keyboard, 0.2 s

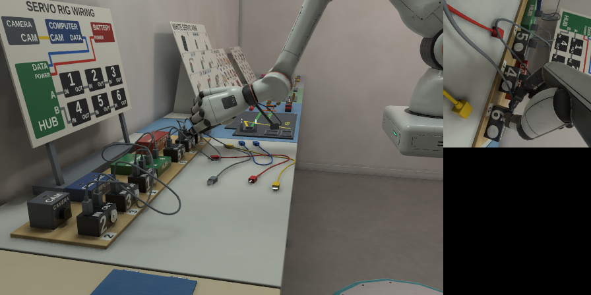R -76 282 1200, -58 50 64, -74 1 -68, 0, tips 31 50 176, 31 82 177, 8 53 98, -14 52 85, -30 52 79. Base. Camera 344, 0 28 96, 100 -1 0

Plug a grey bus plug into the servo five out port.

> thumb -1 0 0
